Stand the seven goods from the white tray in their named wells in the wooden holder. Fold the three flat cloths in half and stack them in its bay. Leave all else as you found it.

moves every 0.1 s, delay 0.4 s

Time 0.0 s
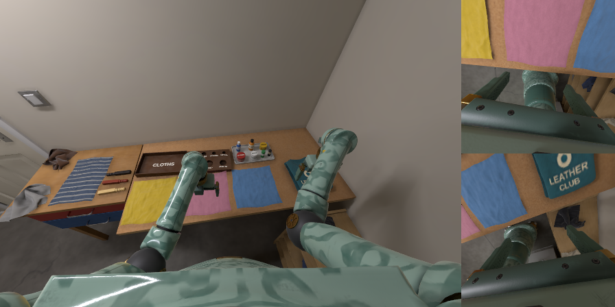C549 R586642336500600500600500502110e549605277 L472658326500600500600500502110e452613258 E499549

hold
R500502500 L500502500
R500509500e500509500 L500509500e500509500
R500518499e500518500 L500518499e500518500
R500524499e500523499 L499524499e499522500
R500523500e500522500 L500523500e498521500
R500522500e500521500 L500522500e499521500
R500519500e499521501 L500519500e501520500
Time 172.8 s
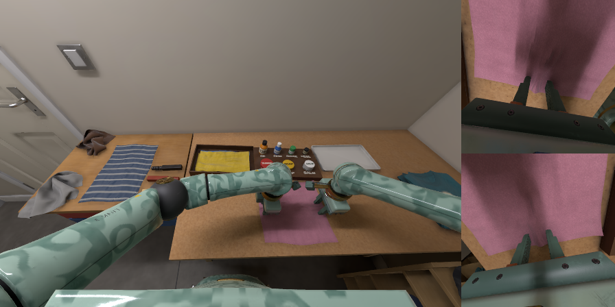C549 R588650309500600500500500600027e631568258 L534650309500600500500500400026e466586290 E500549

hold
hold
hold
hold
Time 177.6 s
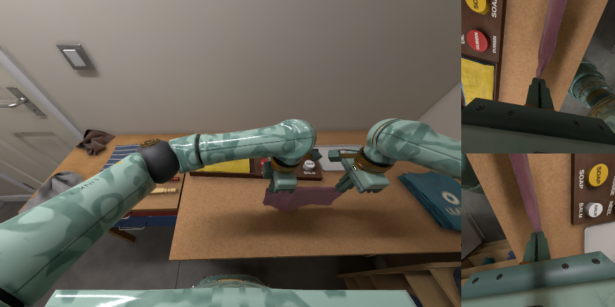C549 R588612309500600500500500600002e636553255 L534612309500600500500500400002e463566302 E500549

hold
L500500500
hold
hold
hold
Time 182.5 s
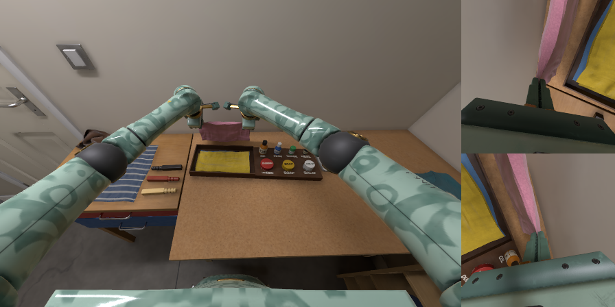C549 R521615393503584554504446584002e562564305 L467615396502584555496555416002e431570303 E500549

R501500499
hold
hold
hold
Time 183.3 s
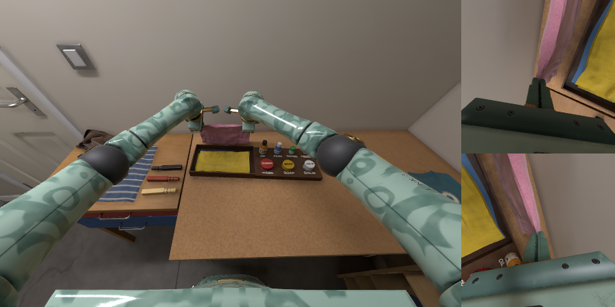C549 R521618393503584554504445584002e562565305 L467618396503584555496555416002e432571302 E500549

hold
hold
R500501498500499500500 L500500497
R499502495 L500502495
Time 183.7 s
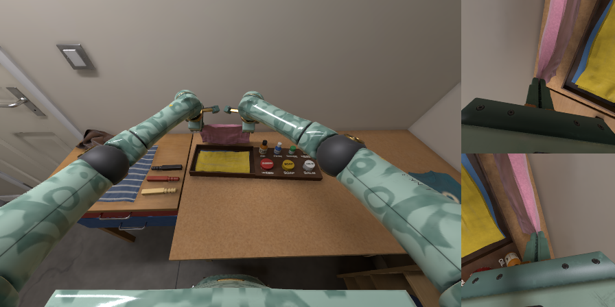C549 R521618393503584554504445584002e562565305 L467618396503584555496555416002e432571302 E500549

R499503492 L500504492
R500505489 L500505489
R500506487 L499506488
R499507487 L499507487
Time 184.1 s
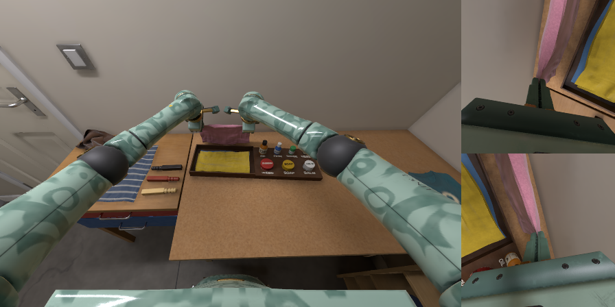C549 R521618393503584554504446584002e562566305 L467618395503584555496555416002e431571302 E500549

R499507487 L499507487
R500508486 L499507487
R499508486 L500508487
R499507487 L499508487
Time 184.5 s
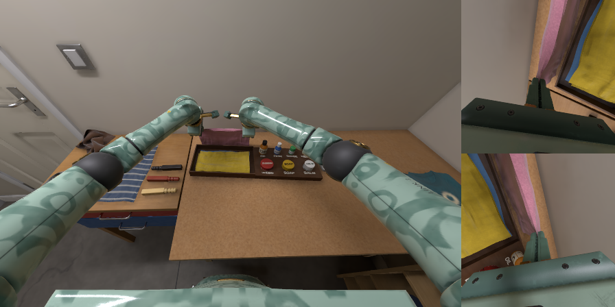C549 R521621388503584555504445584002e566568304 L467620391503584555496555416002e428574300 E500549

R499507487 L499507487
R500508487 L499507487
R500508488 L499508487
R500508487499500500500 L500508487
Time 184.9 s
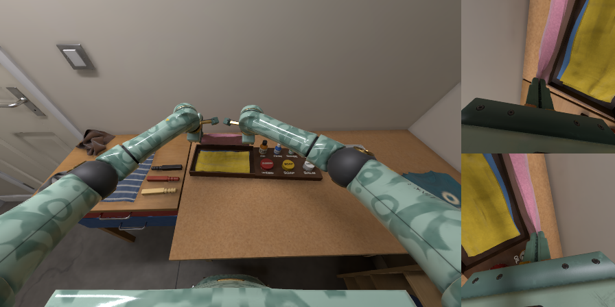C549 R521624382503584555504445584002e570572302 L467624385503584555496555416002e423578297 E500549

R499507487 L499508487499500500500
R499508487 L499508487
R500508487 L499508487
R500508487 L499508487
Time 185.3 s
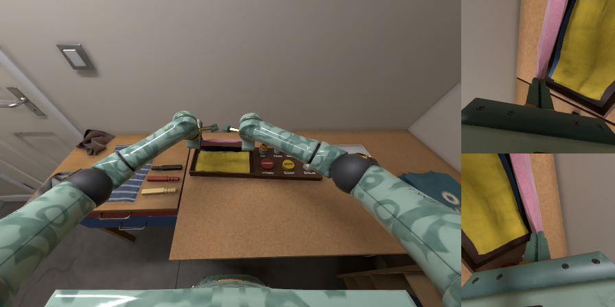C549 R521628377503584554503446584002e573575300 L467627379503584555496555416002e420581294 E500549

R499508487e506503497 L499507488
R500508487499500500500 L500508487
R500507488 L499508487499500500500
R499507487 L499507487
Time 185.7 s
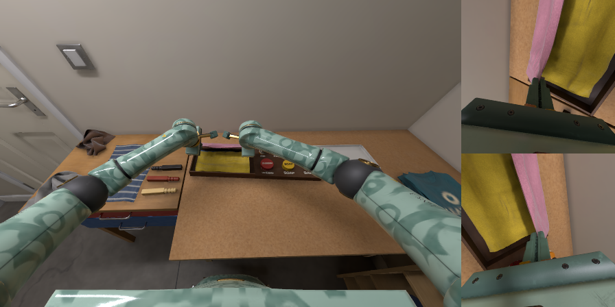C549 R520632371503584554504446584002e575578298 L466631374503584554496554416002e417584291 E500549

R499507487 L499507487
R500508486499500500500 L499507487499500501500
R500507487 L500507487
R500506487499500500500 L500507487499500500500
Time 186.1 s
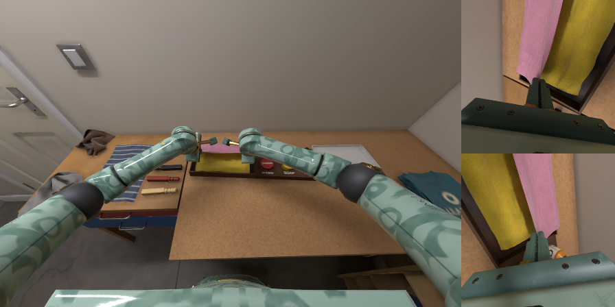C549 R520635366503585553504447585002e578580297 L466635368503585553496553415002e414587288 E500549

R500506487499500500500 L499506487499500500500
R499505488499500500500 L499505488499500500500
R500504490499500500500 L499504490499500500500
R500504492499500500500 L499504492
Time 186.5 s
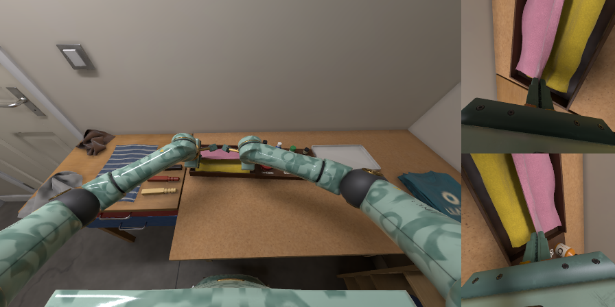C549 R520638360502585552504448585002e580582295 L466638363502585552495552415002e412589285 E500549

R500503494 L500503493
R500502495 L500502495
R500501496 L500501496499500500500
R500501497 L500501497
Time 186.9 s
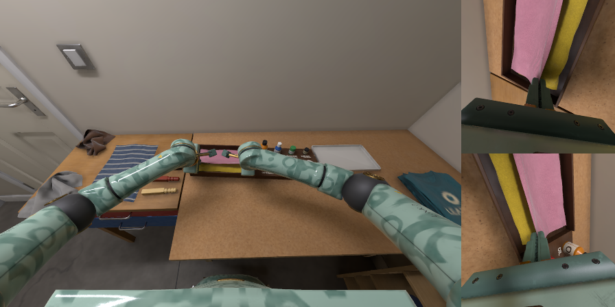C549 R520641355502586551504449586002e581584293 L465640358503586551495551414002e410590283 E500549

hold
hold
hold
R500499500500500500516 L500499500500500500516
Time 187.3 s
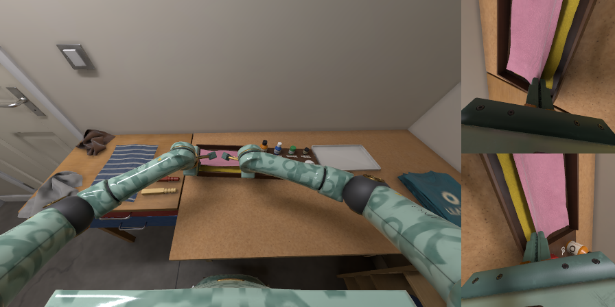C549 R520642353502586550504450586002e581585292 L465642356503587550495550414002e410591281 E500549

hold
hold
hold
hold
hold
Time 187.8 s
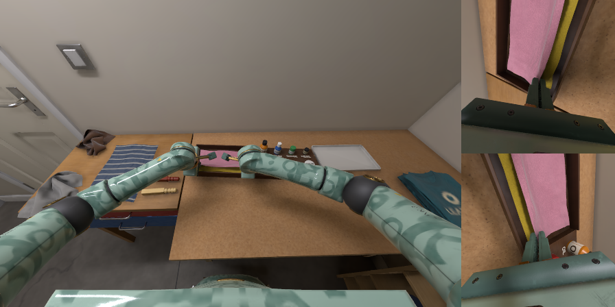C549 R520642353502586550504450586018e581585292 L465642356503587550495550413011e410591281 E500549

R500498498 L500498498
R500496497499501501500 L500496497501499500500
R500493495 L500492495
R500489494500500500500 L499489494500500500500
R500485492 L499486492499500500500
R500483490498500500500 L499483490498500500500
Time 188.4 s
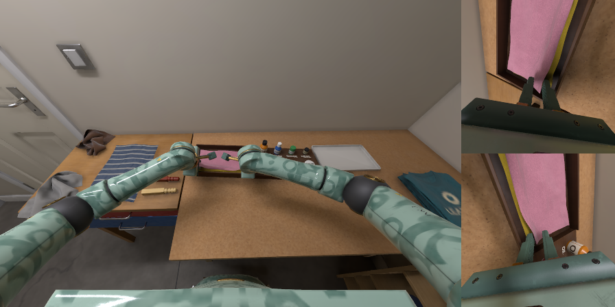C549 R519641353502587550504450586018e582585292 L465641355502587550496550414018e409591281 E500549

R500480488495500500500 L500481488496500500500
R500479488493500500500 L500479488493500501500
R500480488493500500500 L499479489492500501500
R499482490493500500500 L500482489493500500500
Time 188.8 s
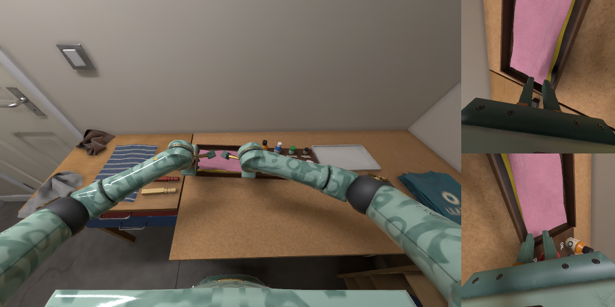C549 R519636350502587549504451587018e583585292 L465636352502587550496550413018e408590281 E500549

R499485491494500500500 L500485491494500500500
R499488493495500500500 L499488493495500501500
R500491495496500500500 L499491496496500500500
R500495497 L500495497
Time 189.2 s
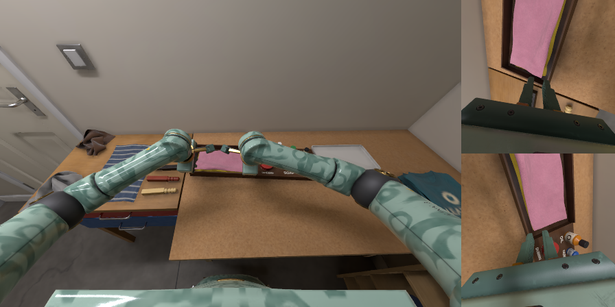C549 R519626344502592539505461592018e584581294 L465626347502592540496540409018e406586283 E500549

R500497499499500500500 L500497498499500500500
hold
hold
R500500499
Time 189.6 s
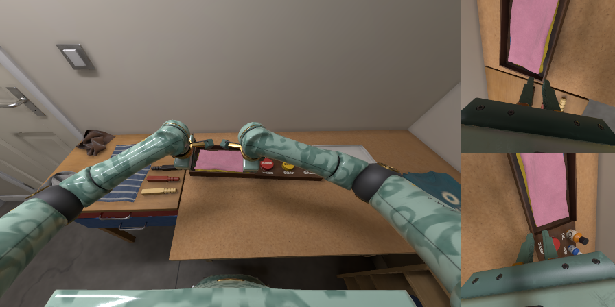C549 R519623342501594534504466594018e584578296 L465623345502594535496535406018e406584285 E500549

R500500499500500500540 L500500499500500500540
R501500497500500500540 L500499497499500500540
R502499494500500500540 L500499495498499501540
R504498490498500500540 L500498491497499501540
R505497486496500500537 L500497486496500500540
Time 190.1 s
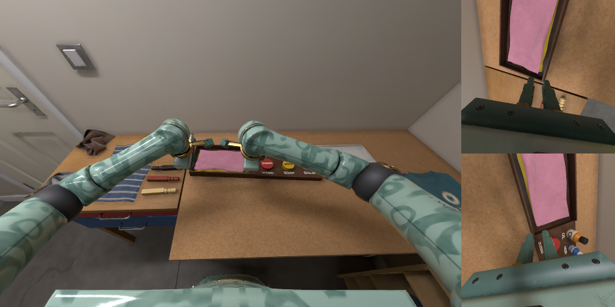C549 R519622342501594534504466594018e584578296 L465622344502594535496535406018e406584285 E500549

R507497481494500500500 L500497481494500500514
R508497476492500500500 L501496477492500500500
R510496472490500500500 L501496473491500501500
R511495470490500500500 L500495471490501501500
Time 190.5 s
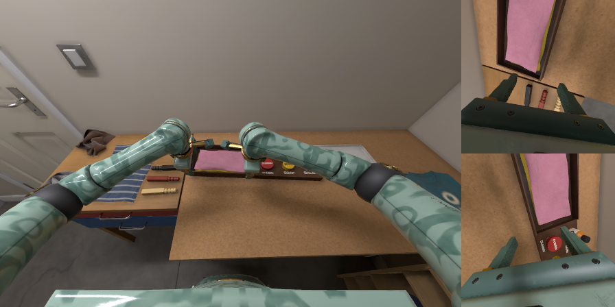C549 R520622339501595533504467594099e586578295 L465622342501595532496532405096e406583286 E500549

R511496470490500500500 L500495471490501500500
R509496472490501501500 L500495473490500500500
R508496475491501500500 L500496476491500501500
R508497479493500500500 L500497480493500500500
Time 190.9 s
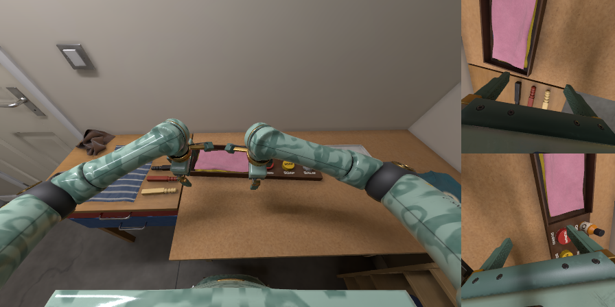C549 R523620329501598522504478598110e591576295 L465620332500598522496522402110e403581286 E500549

R506498483494500500500 L500498483494500500500
R505498486495500500500 L500497487495500500500
R503498490497500500500 L500498491
R502499494498500500500 L500499494498500500500
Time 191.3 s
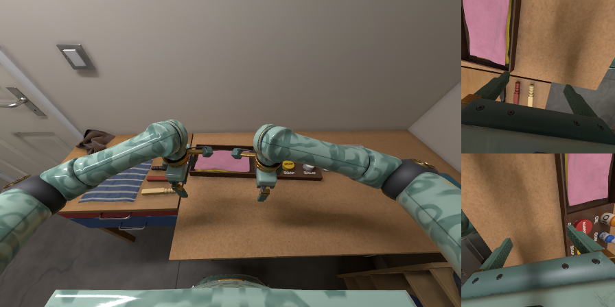C549 R528619317500600508505492600110e596572294 L465618321500600508495508400110e401577287 E500549

hold
R500500499
hold
hold
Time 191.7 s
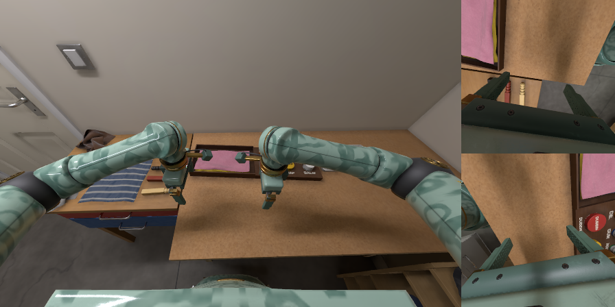C549 R530618311500600502505498600110e599570293 L465617315500600501495501400110e399574287 E500549

hold
hold
hold
hold
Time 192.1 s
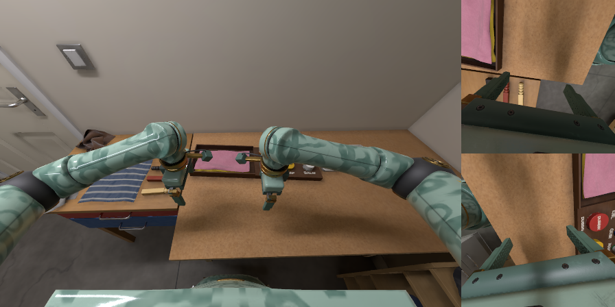C549 R530618311500600501505499600110e599570293 L465617314500600500495500400110e399574288 E500549

hold
hold
hold
hold
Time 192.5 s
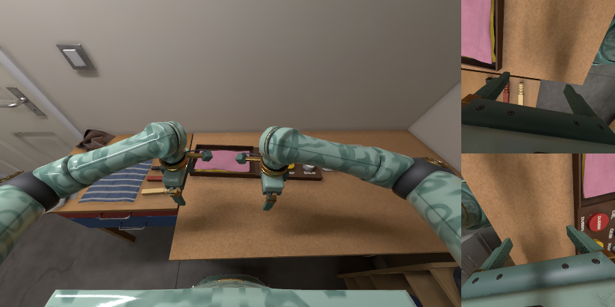C549 R530618311500600501505499600110e599570293 L465617314500600500495500400110e399574288 E500549

done
